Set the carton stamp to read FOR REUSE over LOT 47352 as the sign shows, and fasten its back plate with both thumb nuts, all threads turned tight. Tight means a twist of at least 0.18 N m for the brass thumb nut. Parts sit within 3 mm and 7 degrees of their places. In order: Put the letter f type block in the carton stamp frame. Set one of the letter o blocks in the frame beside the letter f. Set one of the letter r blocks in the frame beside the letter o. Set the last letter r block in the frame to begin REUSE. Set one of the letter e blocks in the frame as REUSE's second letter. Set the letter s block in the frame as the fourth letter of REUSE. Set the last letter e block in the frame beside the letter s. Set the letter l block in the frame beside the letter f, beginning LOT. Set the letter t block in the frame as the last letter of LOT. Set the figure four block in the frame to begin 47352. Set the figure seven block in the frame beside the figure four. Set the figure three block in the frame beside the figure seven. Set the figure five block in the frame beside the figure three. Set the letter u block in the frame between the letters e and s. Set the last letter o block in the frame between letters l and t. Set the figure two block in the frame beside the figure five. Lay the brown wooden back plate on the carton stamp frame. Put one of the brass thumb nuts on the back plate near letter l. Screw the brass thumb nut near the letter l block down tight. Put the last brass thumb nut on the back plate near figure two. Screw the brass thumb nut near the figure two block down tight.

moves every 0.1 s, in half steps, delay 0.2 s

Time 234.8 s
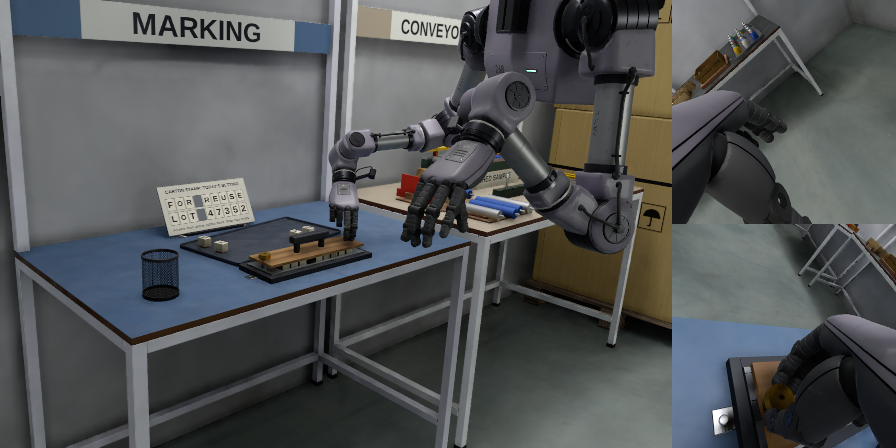C515 R517613647501600501495501400021t515529624i522564625m505564625r489540560l473538555e587544690 L543562477499600500577501564096t515512623i526395624m505394625r484394622l460398603e620566514

R503500497499594501500
R501500499499594501500
R501500499501598501500t503519494r500501499l500501498
R503500497501604501500
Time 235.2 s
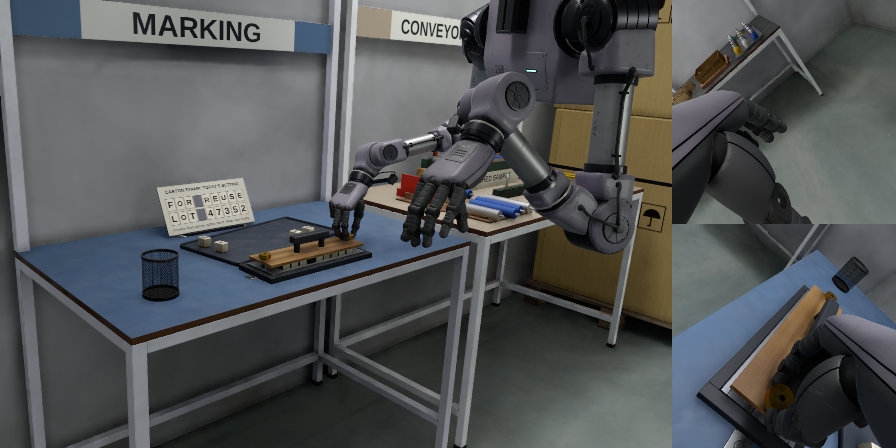C515 R517613647501600500430501428021t514529624i522564625m505565625r488541557l473538553e603541692 L543562477499600500577501564096t515512623i526395624m505394625r484394622l460398603e620566514

R502500496501610501500
R501500499501614501500
R501500499503616500500
R500500497503616500500
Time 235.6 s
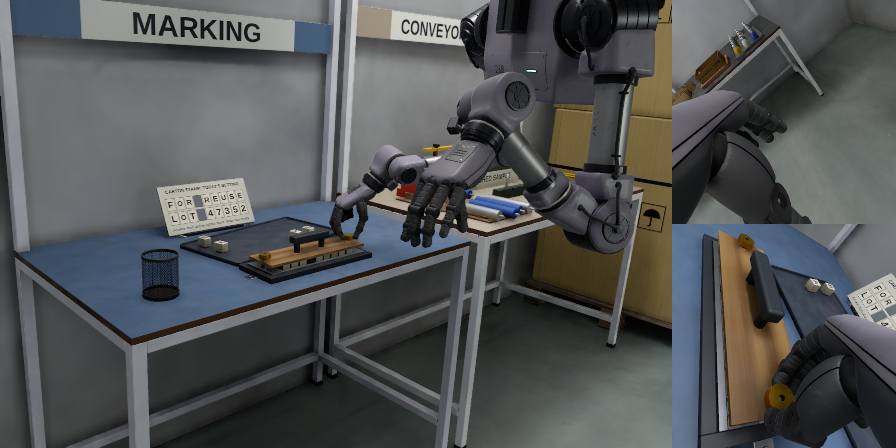C515 R517614647500600499400500497020t515529624i522564625m505565625r488542556l472539551e619552670 L543562477499600500577501564096t515512623i526395624m505394625r484394622l460398603e620566514

R500500497503614500500
R499500499501614499500
R499500499501616499500
R499500499501616499500
